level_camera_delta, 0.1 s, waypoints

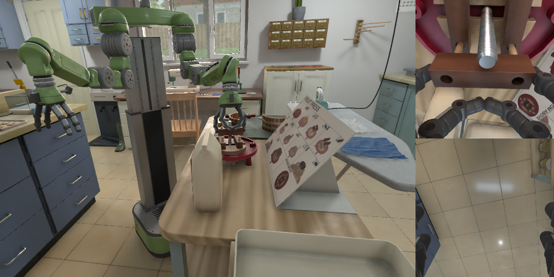R -543 246 768, 0 100 0, 94 0 -34, 126, tips 18 -74 147, 18 74 147, -18 74 147, -18 -74 147. L 87 306 870, 2 94 -34, 100 0 6, 94, tips 19 52 146, 18 -58 146, -18 -6 140, -18 6 140. Base. Camera 462, -1 37 93, 100 3 0

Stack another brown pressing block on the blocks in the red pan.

R500500500501500499500i500500500m500500500 L500500502500500500485t500470496i500546494m500505498r500495498 B500500500
